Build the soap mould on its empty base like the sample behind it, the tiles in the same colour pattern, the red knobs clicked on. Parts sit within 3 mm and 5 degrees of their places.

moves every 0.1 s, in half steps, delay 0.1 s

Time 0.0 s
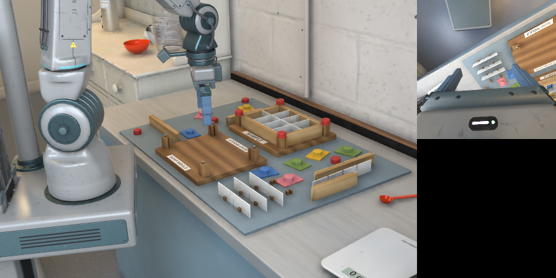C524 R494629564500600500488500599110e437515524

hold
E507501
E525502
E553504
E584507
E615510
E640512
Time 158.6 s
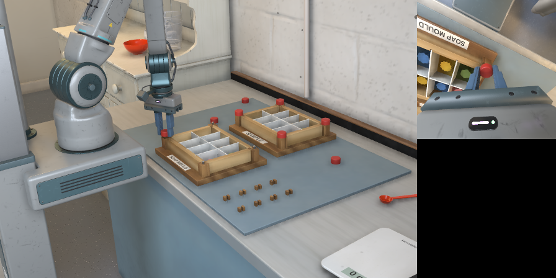C524 R460677649500600500413500549027e456533624

hold
hold
hold
R500502500500500500511
hold
hold
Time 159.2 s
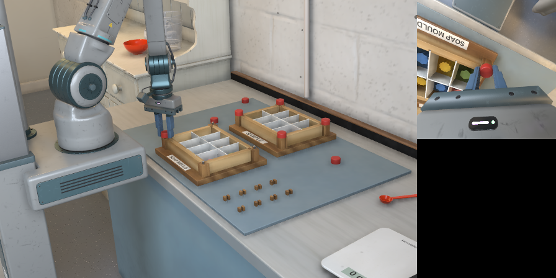C524 R460677649500600500413500549038e455533625

hold
R500498500
R500488500
R501478498
R501474498
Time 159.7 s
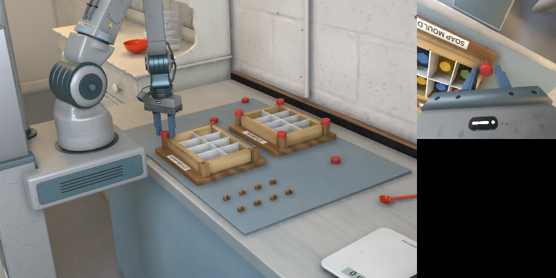C524 R460675649500600500413500550038e455532623

R501476498
R500486500
hold
hold
R500500500500500500474
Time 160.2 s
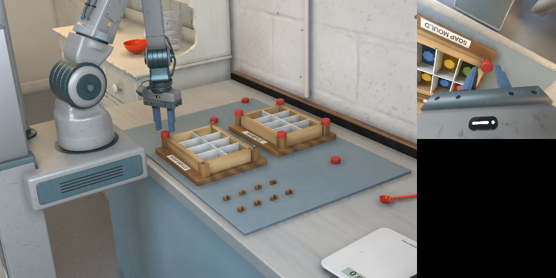C524 R460672649500600500413500549038e455530619

hold
hold
hold
R500502500
R500508500
R500514500
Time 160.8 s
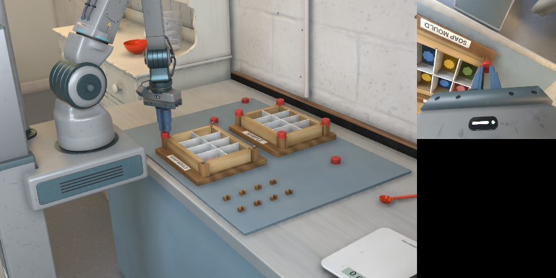C524 R460672649500600500413500549012e455530620

R500518500
R500522500
R500526500
R500528500
R500530500
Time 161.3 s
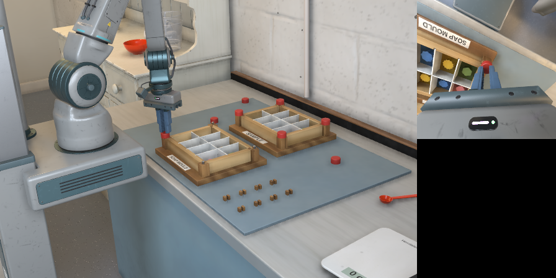C524 R460673649501600500413501549012e455531621

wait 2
R500520500
R500510500
R500502500
R500494500500500500530
hold
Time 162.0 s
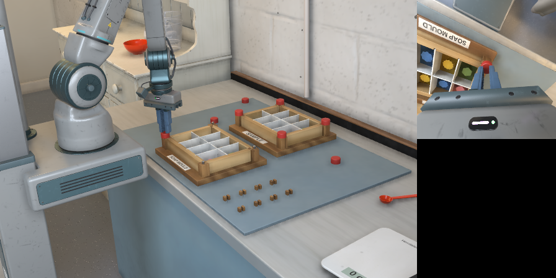C524 R460673649500600500413500550013e455531620

R501494498
hold
R500502500
R500512500
R500522500
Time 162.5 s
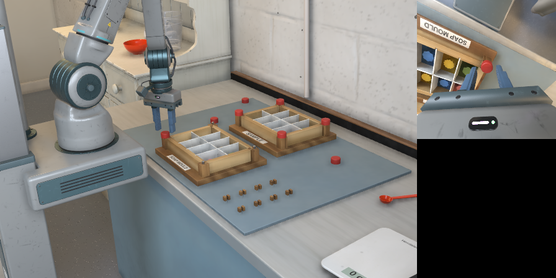C524 R460672649500600500413500550042e455531620

R500522500
R500516500
hold
R500502500
hold
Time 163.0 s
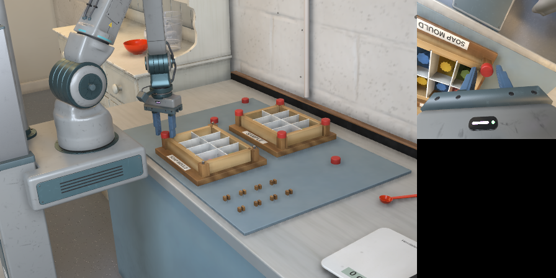C524 R460676649500600500413500550042e455533624

R500500500500500500474
hold
hold
hold
hold
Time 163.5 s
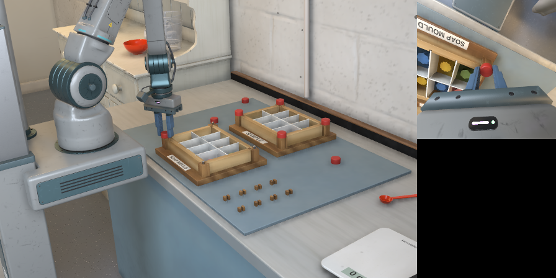C524 R460676649500600500413500550027e455533624

hold
hold
R500498500
hold
hold
R500498500500500500513
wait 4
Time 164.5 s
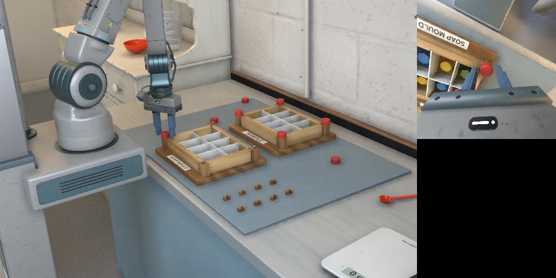C524 R460676649500600500413500550040e455532624

hold
R500480500
R503462503500502500500
R519460526500514500500e509486461
R536476555500528500506e521506488
R554498587500542500500
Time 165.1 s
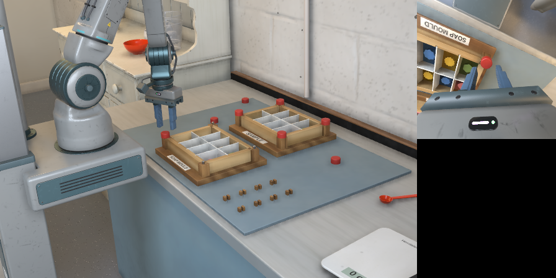C524 R464669654501600500418501557040e456530618

R562514602500550500500
R568524609500554500500
R570524609502554501500
R570524609502554501500
R568524609502554501500
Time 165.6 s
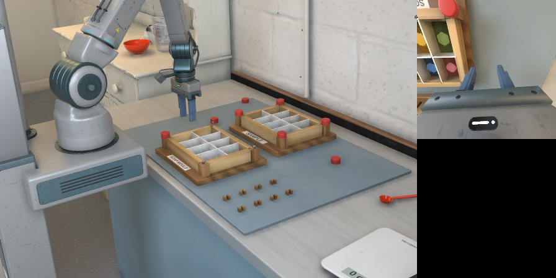C524 R481674680500600499452500588046e465543632

R568524609500554500500
R565522603501550498500
R556520589503544499500
R544516573503536499500e515558537
R533512550501526498500e510544525
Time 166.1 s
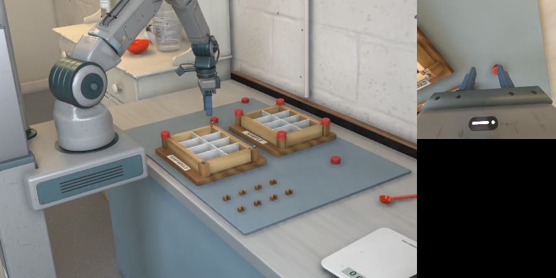C524 R495680704500600500491500600046e469560646

R522506533501516498500e504530518
R511504517500508500500
R504500506
hold
hold
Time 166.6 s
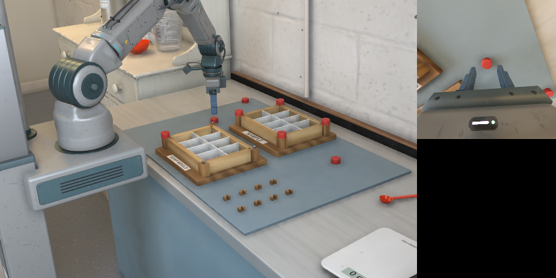C524 R499681709500600499499501600046e470565648

hold
R500516500
R500534500
R499546502
R501542503
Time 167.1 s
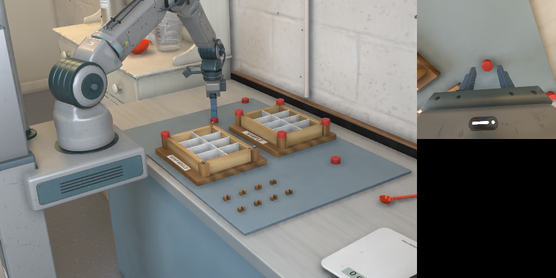C524 R498686709500600499499501600046e470568650

R500528500
R500514500
hold
hold
R500500500500500500470
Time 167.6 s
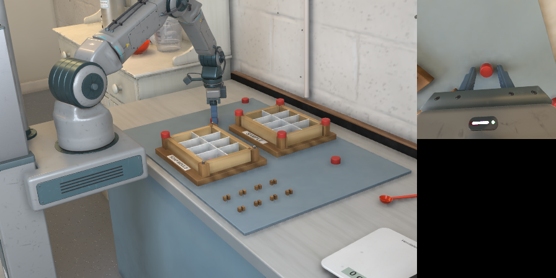C524 R498690709500600500499500600046e471571651

hold
hold
hold
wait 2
R500480500
R501458498
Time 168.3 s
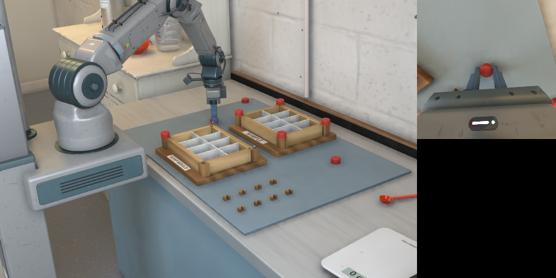C524 R498689709500600499499501600026e471570651

R500436487500494500500
R499432468500484500500
R499442432500464500500
R498456397500448500500
R496468378500438500500
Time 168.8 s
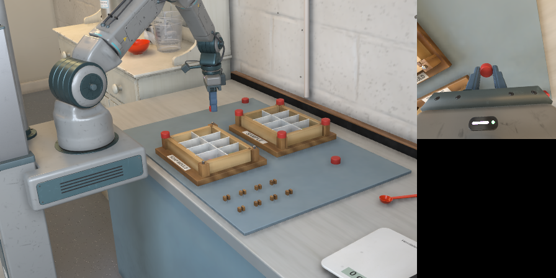C524 R498675697500600500477500597026e470555639

R496472380500438500500
R495480394500444500500
R496486414498454499500
R499500442497468501500
R499510466497482501500
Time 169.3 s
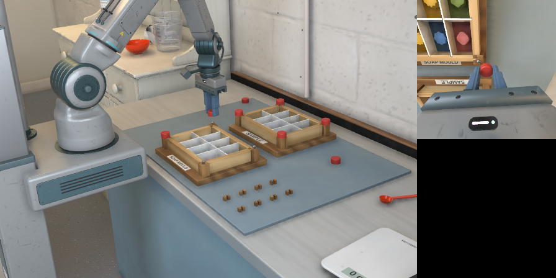C524 R497670673500600500437500578026e472543622

hold
R499504496500498500500
hold
hold
hold
R501502496e508502494
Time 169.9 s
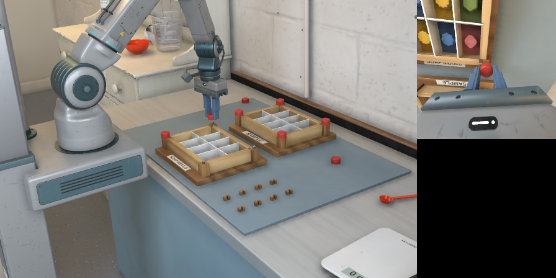C524 R497672671500600500435500576026e473544621

R503506492
R502508494
R501508498
R499510502
R500516500
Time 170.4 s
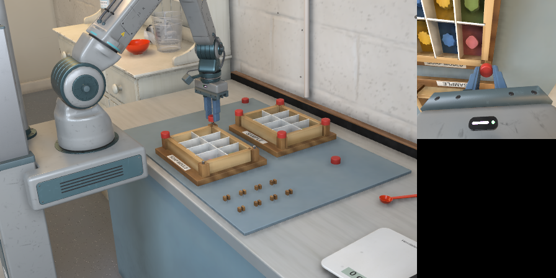C524 R497673670500600500435500576026e475545621

R500518500
R500518500
R500518500
R500522500
R500528500
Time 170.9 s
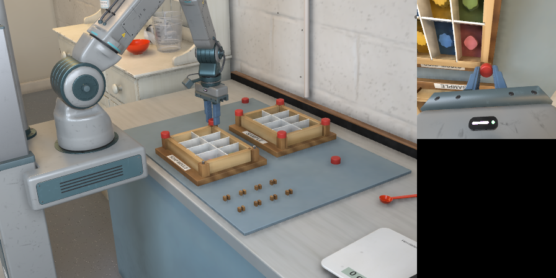C524 R497676670500600500435500576026e476546623

R501532498
hold
R500532500
hold
hold
